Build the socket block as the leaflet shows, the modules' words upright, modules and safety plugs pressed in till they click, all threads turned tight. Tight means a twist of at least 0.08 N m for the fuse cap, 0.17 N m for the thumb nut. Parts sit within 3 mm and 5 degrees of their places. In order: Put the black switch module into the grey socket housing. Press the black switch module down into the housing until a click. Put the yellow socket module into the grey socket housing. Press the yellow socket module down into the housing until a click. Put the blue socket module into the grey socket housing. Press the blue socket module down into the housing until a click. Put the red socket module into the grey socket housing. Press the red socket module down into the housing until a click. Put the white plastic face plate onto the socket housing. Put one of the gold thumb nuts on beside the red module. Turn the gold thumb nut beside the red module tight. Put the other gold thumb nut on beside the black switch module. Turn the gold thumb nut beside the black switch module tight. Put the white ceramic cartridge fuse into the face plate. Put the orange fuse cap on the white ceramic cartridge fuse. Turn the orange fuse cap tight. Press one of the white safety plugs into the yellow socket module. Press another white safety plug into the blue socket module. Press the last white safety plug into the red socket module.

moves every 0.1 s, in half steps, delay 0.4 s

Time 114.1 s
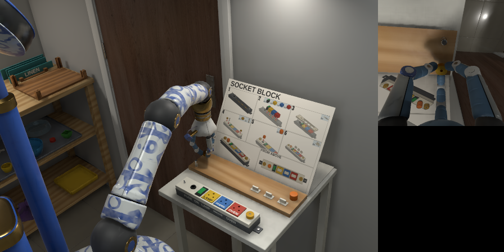C531 R497718561501600501459500591019t500483646i515509646m484509646e471635486

R473492441498386499500
R470492441497388500500
R472492442497388500500i489495495
R473494441499388502500
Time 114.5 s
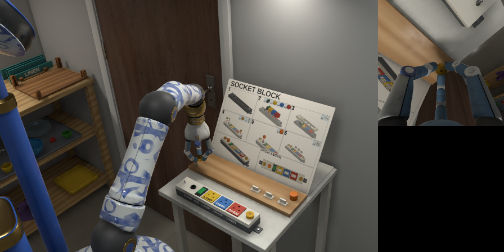C531 R491715548501600501408500540019t500483646i515509646m484509646e471623475

R471494439499396502500
R472496442499410502500
R478498454499442502500
R485502468499476502500
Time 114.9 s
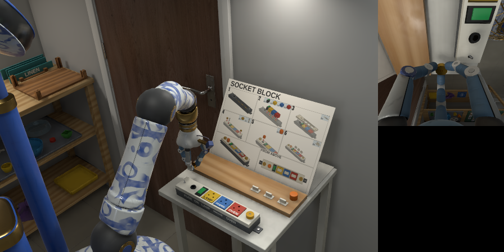C531 R485714536502600500408502460019t500483646i515509646m484509646e471616464

R492504484
R498504493
R498504499
hold
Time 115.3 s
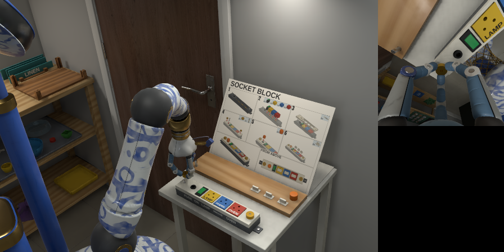C531 R480713524501600500449501414019t500483646i515509646m484509646e470611454

hold
hold
hold
R500504500498500499500
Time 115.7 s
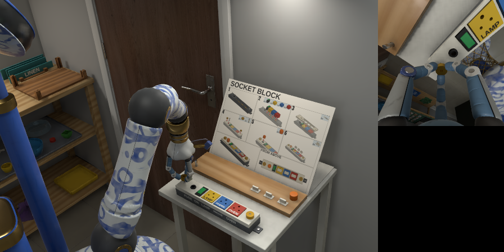C531 R479714522501600500451500413019t500483646i515509646m484509646e469610453

R500506500
R502510501
R500512500
R500512500
R500510500
R500506500
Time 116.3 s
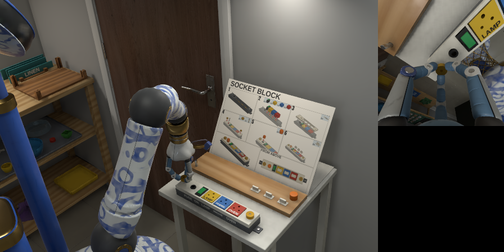C531 R479715522501600499451500413019t500483646i515509646m484509646e470610454

hold
hold
R500502500500526500500t500508497i487492493m512492494
R501502498500558500500t500509496m513492493
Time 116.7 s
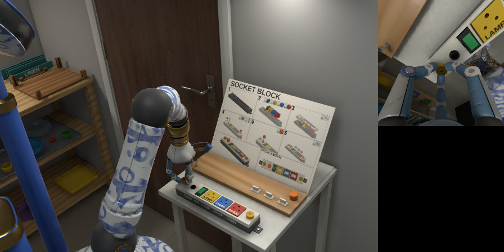C531 R479717522501600499451500413019t500484646i515509646m484509646e471611455

R501502498500588500500i486492492
R501502498500606500500i486494493
R501500498500616500500m512491493
R501500498500620500500
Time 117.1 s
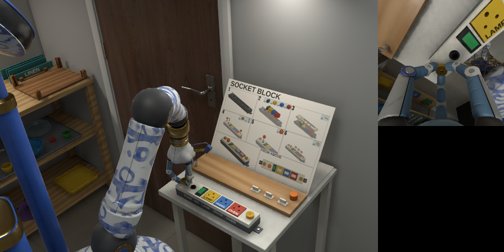C531 R479718522501600499445500416019t500484646i515509646m484510646e470611455

R500500500500620500500
R498502499500618500500
R498502499499618502500
R500500500499618502500
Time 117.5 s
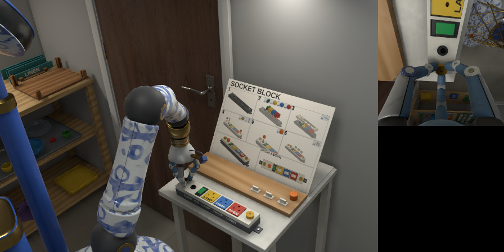C531 R479718522500600499404500473018t500484646i515508646m485510646e466610456

R500500500500618500500i485495493
R497502500498620499500
R499502502500620500500
R499500502500618500500
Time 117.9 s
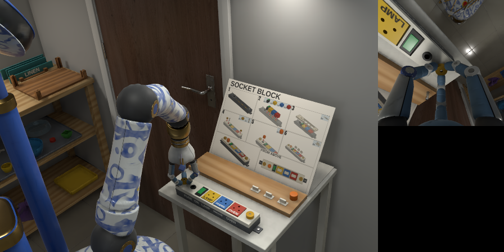C531 R478718522499600500417499556018t500484646i515508646m485510646e462609457

R499500502500618500500
R499502502500620500500
R502500501500620500500
R500500503500618500500
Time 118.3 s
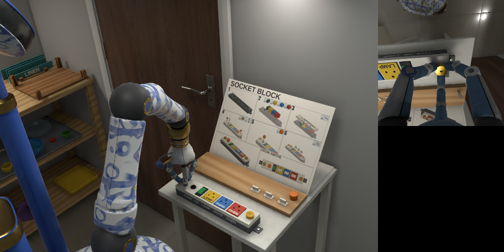C531 R478718522499600501488499599018t500484646i515508646m484509646e458608458

R500502503500618500500
R502502501500618500500
R502500501500620500500i486496493m512491494
R502500501498620499500
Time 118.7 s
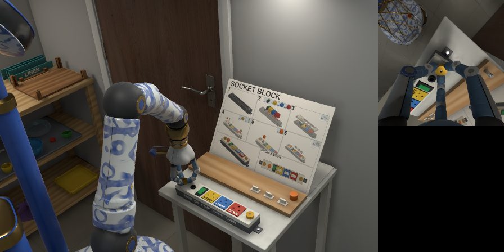C531 R478718522500600502568499574018t500484646i514508646m484509646e454608459

R502502501498618499500
R502502501501618498500
R500500500501618498500
R501502498500620500500t500507497i490496495m510494495
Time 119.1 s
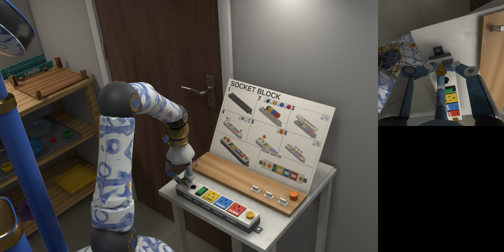C531 R478718522501600502600499497018t500484646i514508646m484509646e450608461

R503502500500618500500t500502499i496499498m504498498
R501500498498610499500t500499500i501500500m499500500
R500500500498570499500t500498500i501501500m499500500
R500502500500528500500t500498500i501501500m498500500
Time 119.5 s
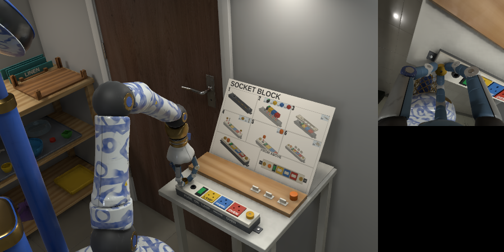C531 R478718522502600501562499422018t500484646i513509646m483509646e447609463

Rt500497500i501502500m498501500
R500500500t500495500i504503500m496502500
Rt500495500i505503500
Ri504502500m499502500
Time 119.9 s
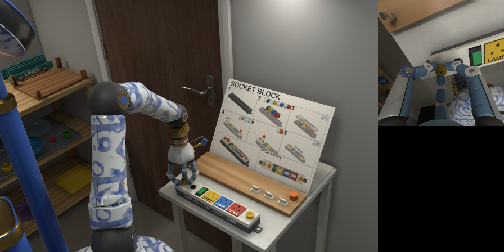C531 R478718522502600499495499400022t500482646i516509646m482510646e443609465

R500498500500492500500m500501500
R498496499502468501500
R500494497502438501500
R500496497502408501500
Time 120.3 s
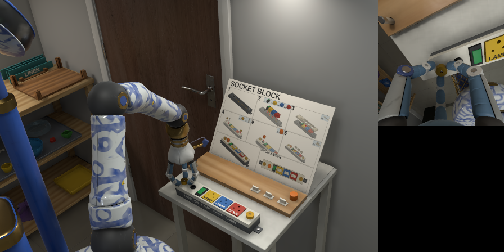C531 R478718522501600500493500400030t500478646i518512646m479511646e443609465

R500498497499390502500
R500500500499384502500
R500500500500382500500
R500500500502382501500
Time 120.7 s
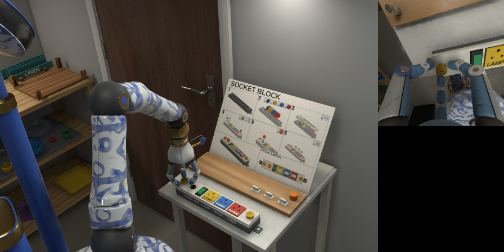C531 R478717522501600500516500401032t500476646i520513646m478512646e445609464

R500500500500380500500
R500500500500382500500
R500498500499382502500
R501498498499380502500e511498496
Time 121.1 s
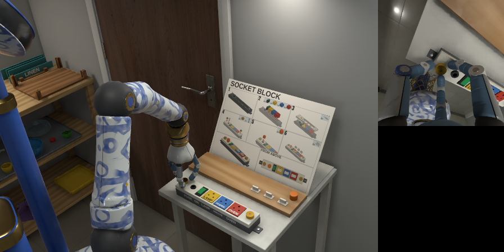C531 R478717522501600500576500435033t500476646i521513646m478512646e448608462

R501500498500380500500
R500500500500382500500
R500500500500382500500
R500500500499382502500
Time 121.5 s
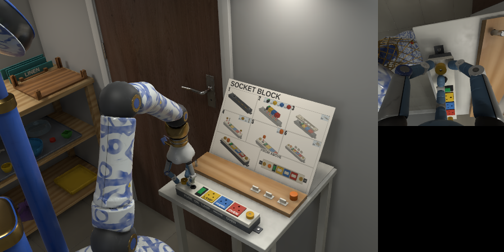C531 R478717522501600501599499516033t500476646i521513646m478512646e452608461

R500500500499382502500
R500500500500382500500
R500500500502380501500
R500500500500382500500
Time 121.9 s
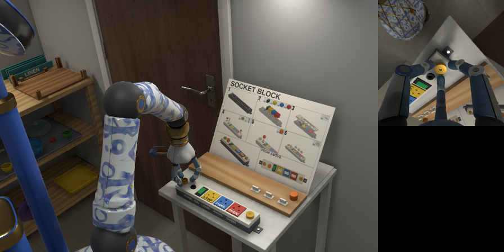C531 R478717522501600501542499591033t500476646i521513646m478512646e455608459

R500500500500382500500
R500500500500380500500
R498498499500380500500
R500498500500382500500
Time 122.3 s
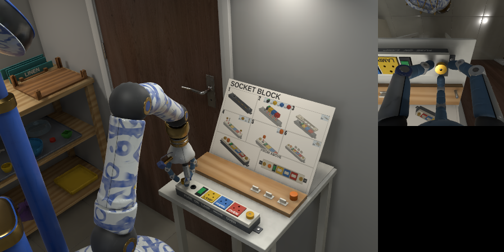C531 R478717522501600501459500591033t500476646i521513646m478512646e458608458

R500500500500382500500
R500502500500382500500
R500502500500382500500t500503500i498498500m503498500
R500502500500382500500t500504500i497497500m504498500e519506495
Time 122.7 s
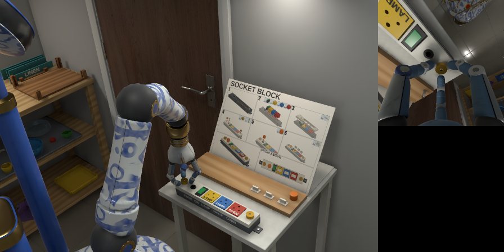C531 R478717522501600500404501528033t500476646i521513646m478512646e463609457

R501504498500396500500m504498500
R498502499500438500500t500504500i497498500m504498500
R500500500t500504500i497498500m504498500
Ri497498500m504498500
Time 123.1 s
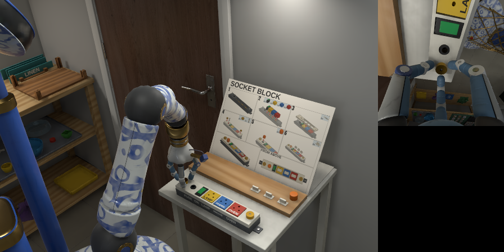C531 R478717522501600500411501455032t500476646i521513646m478512646e468610455

Rt500499500i496498500m501500500
R501500498500508500500t500502499i496498498m505497498
R501500498500532500500t500507497i491495495m510494495
R500500500500562500500t500509496i489494494m512493493
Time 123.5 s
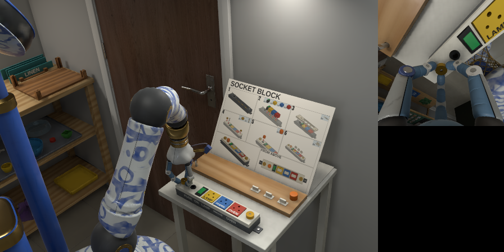C531 R478718522501600500452501412022t500481646i517510646m483510647e470611454

R500500500500590500500t500509496
R500500500500610500500t500509496i488494494m512493493
R500500500500618500500t500509496
R500498500500618500500m512493494
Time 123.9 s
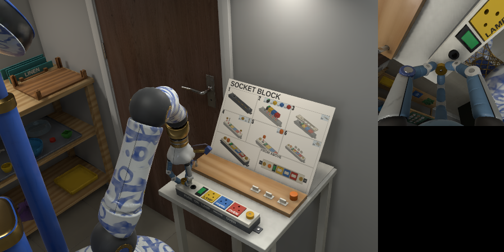C531 R478718522501600500444501417020t500482646i516509646m484509647e469611455

R500498500500618500500
R500500500500618500500
R500500500500618500500
R500500500500618500500
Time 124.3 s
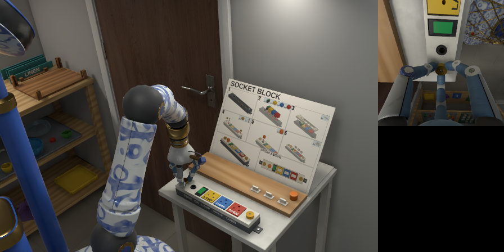C531 R478718522501600500403501477019t500483646i516508646m485509646e465610456

R500500500500618500500
R500498500500620500500
R500500500500620500500
R500500500500618500500
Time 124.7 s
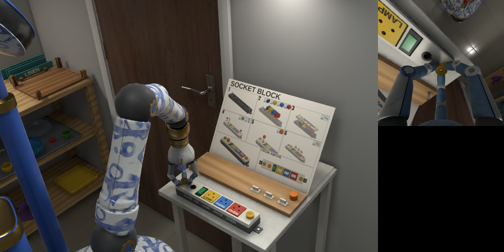C531 R478718522501600501419500558019t500483646i516508646m485509646e461609458

R500498500500618500500
R500500500500618500500
R500500500500618500500
R499500502500618500500i487495494
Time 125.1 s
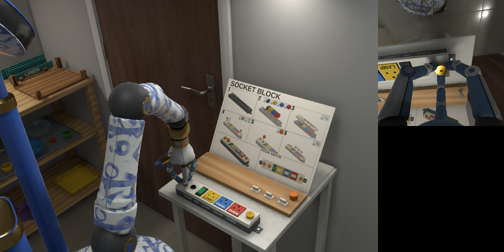C531 R478718522501600501492500600019t500483646i516508646m485509646e457608459

R499500502500620500500
R500500500500620500500
R502500501500618500500
R502500501500618500500
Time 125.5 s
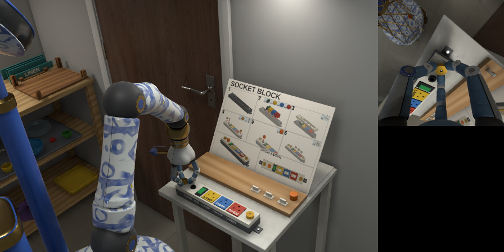C531 R478718522500600501570499571019t500483646i516508646m485509646e453608460

R502500501498618499500
R502500501498618499500
R502500501500618500500
R500500500501620498500t500506497i492497496m508495496
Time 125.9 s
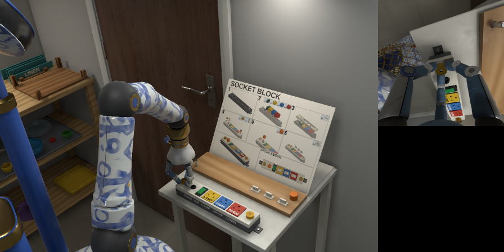C531 R478718522500600501600500493019t500483646i515508646m485509646e450608462

R500500500500618497500t500501499i498499499m502499499
R502500501498604499500t500499500i501500500m499500500
R503500500500562500500t500498500i501501500m499500500
R501500498500522500500t500498500i501501500m498500500
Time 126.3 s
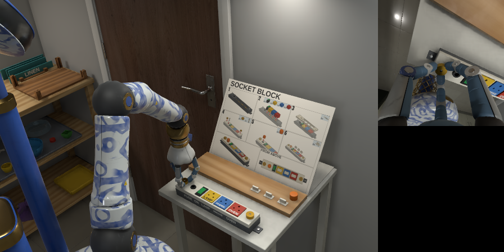C531 R478718522500600501560500420019t500483646i515509646m485509646e447609464

Rt500497500i502502500m498500500
Rt500497500i503502500m496501500
hold
R500498500500492500500m496502500
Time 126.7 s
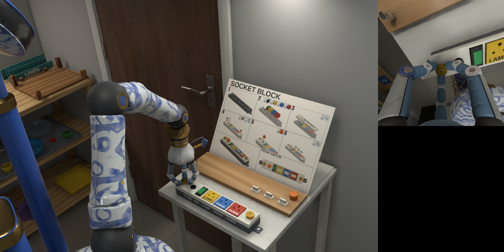C531 R478718522501600500497500400022t500482646i517509646m484510647e443609465

R500496500500468500500
R500494500500438500500
R500494500500408500500t500499500i501501500m500501500
R500498500502390501500
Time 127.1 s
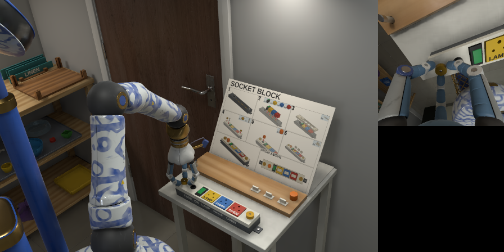C531 R478718522501600500493500400028t500478646i519511646m481511646e443609465

R500500500502384501500t500498500
R501500498500382500500
R500498500500380500500
R500500500500382500500
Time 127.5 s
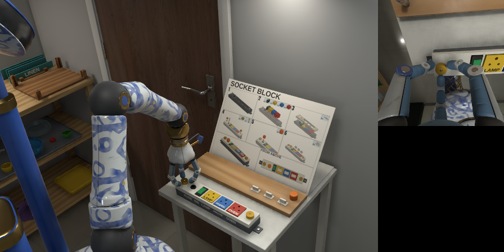C531 R478717522501600500534500406031t500477646i520511646m478512646e445609464

R500500500500382500500
R500500500499380502500i501500500
R500498500499382502500
R500500500500382500500e509500495
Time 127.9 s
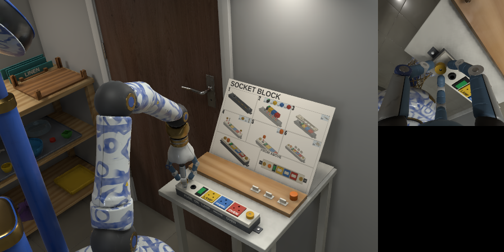C531 R478717522501600501593500464033t500475646i520512646m479513646e449608462

R500500500500382500500
R498500499500380500500
R501500498500382500500
R500498500500382500500
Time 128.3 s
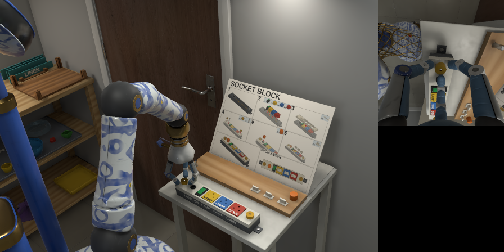C531 R478717522500600500588500547033t500475646i521512646m479513646e453608460

R500498500499380502500
R500500500499380502500
R500500500502382501500
R500500500502382501500
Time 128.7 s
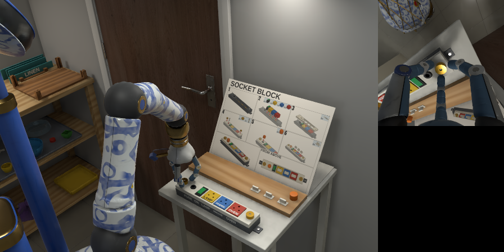C531 R478717522501600500532499595033t500475646i521512646m479513646e455608459

R500500500500382500500
R500500500500382500500
R500500500500382500500
R500500500500380500500
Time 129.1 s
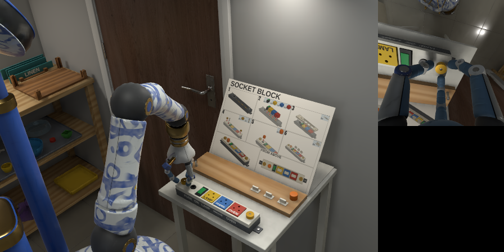C531 R478717522501600500448500586033t500475646i521512646m479513646e459608458

R500502500500380500500
R501502498502382501500t500503500i497499500m503498500e518502494
R501504498502382501500i496498500m504497500
R500504500500396500500t500504500
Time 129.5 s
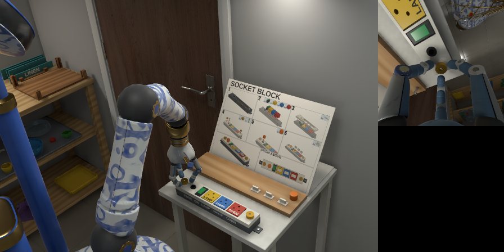C531 R478717522500600500401500517033t500475646i521512646m479513646e463609456

R500502500500440500500t500504500i496498500m504498500
Ri496498500m504498500
R498500499500498500500t500504500m502499500
Rt500504501i501500500m500501500
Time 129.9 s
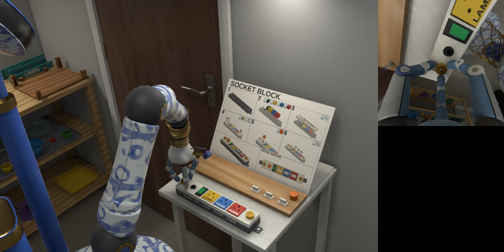C531 R478718522500600500431501428029t500477646i520511646m481511646e468610455

R500500500500508500500t500501501m499501500
R501500498500532500500t500502499i494497498m506497498
R501502498500562500500t500505497i488493495m511493495
R500502500500590500500t500509495i486492493m515491493
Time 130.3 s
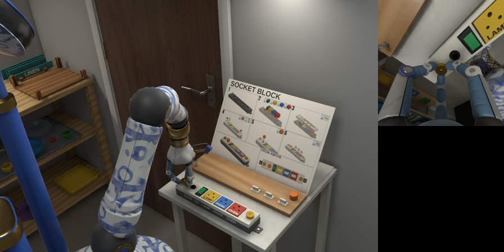C531 R478718522501600500453500412022t500481646i517510647m483509647e470611455

R500500500500610500500t500507496i491495495m510494495
R500500500500618500500t500508496i489495495m510494495
R501500498498618499500i488494494m511493494
R501500498498618499500t500509496i486494494m512492494
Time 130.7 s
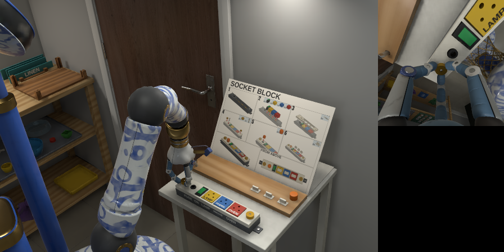C531 R478718522500600500434501425020t500482647i516509646m484509647e468610455

R500500500500620500500
R501500498500618500500
R500500500500618500500
R500500500500618500500
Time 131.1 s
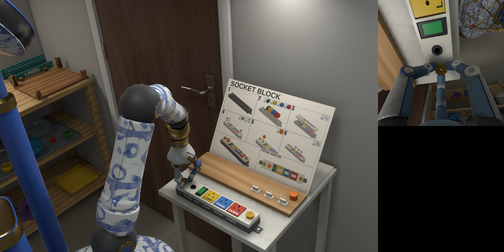C531 R478718522500600501400501497019t500483646i516508646m485509646e463609457

R500500500500618500500
R500500500500620500500
R500500500498620499500
R500500500499618502500i487493493m511492494
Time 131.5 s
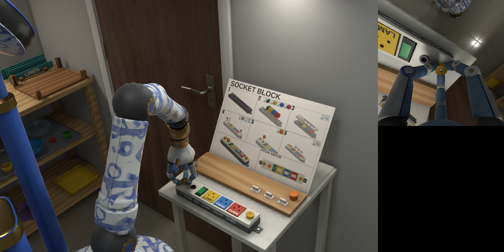C531 R478718522500600501425500566019t500483646i516508646m485509646e459608458

R500500500500618500500
R500500500500620500500
R500500500500620500500
R500500500500618500500
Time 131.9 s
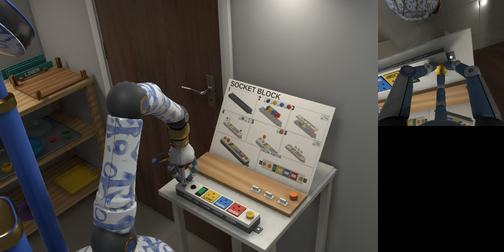C531 R478718522501600501502499600019t500482646i516508646m485508646e456608460

R500500500500618500500
R499500502500620500500
R499500502500620500500
R499500502500618500500
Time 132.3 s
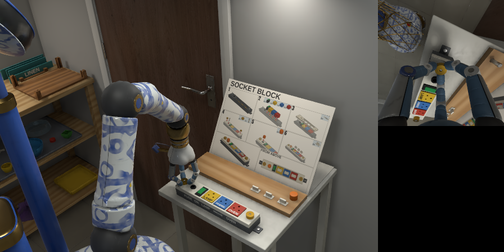C531 R478718522500600501577499564019t500482646i516507646m485508646e452608461

R499500502500618500500
R502500501500618500500
R502500501500620500500t500506497i491496496m507494496
R502500501500620500500t500501499i498499499m502499499
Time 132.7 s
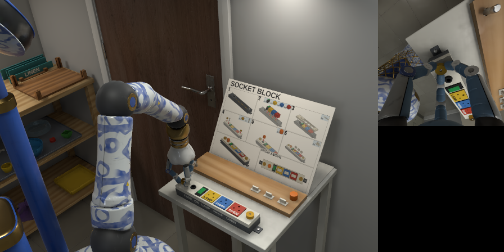C531 R478718522500600501596500472019t500482646i516507646m485508646e449608462

R502500501500604500500t500499500i501500500m499500500
R502500501498560499500t500499500i501501500m499500500
R500500500498522499500t500498500i502501500m498500500
Rt500497500i502502500m498500500
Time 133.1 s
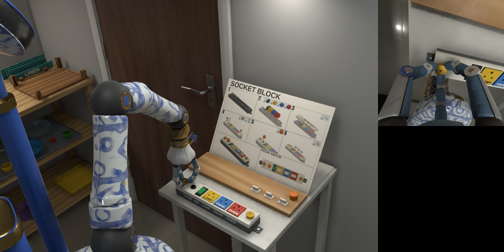C531 R478718522500600500552500414019t500482646i516507646m485508646e445609464

Rt500496500i503502500m496501500
hold
Rt500499500m496502500
R500498500500492500500i501501500
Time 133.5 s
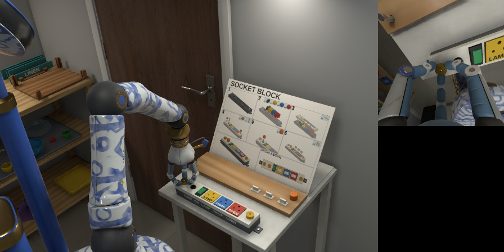C531 R478718522500600500494500400023t500480646i517508646m483510647e443609465

R500496500502468501500
R500494500502438501500i501501500
R501494498500410500500t500499500i501502500
R500496500500390500500
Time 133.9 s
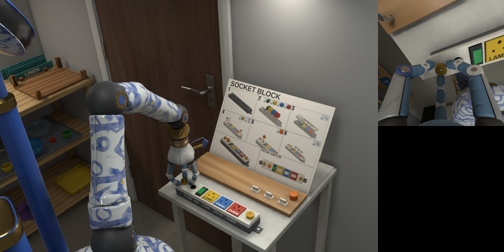C531 R478718522500600500494500400029t500477646i520510646m480511646e443609465

R500500500500382500500
R500500500500382500500
R500500500500382500500
R500500500502382501500
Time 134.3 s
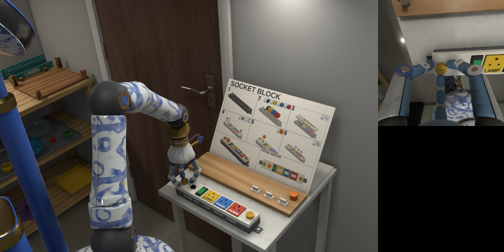C531 R478717522500600500534500406031t500477646i521511646m478512647e445609464

R500500500502382501500
R501500498500382500500
R500500500500382500500e510500497
R500498500500380500500
